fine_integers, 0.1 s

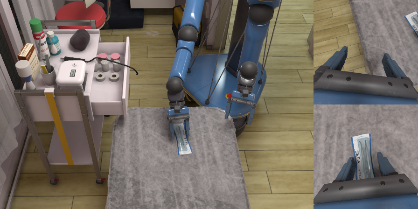R 612 349 507, 26 58 -77, 91 -41 0, 60. L 368 456 561, 45 38 -81, 53 -84 -9, 94. Camera 1261 1118 1791, -38 -56 -73, -83 56 0
61226,34941,50729,-22299,-14458,-7965,5985,36838,45644,56065,-26673,-7320,-8169,9400

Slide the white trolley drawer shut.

61181,34865,51189,-22289,-14447,-7971,5985,36841,45638,56066,-26673,-7320,-8170,9400
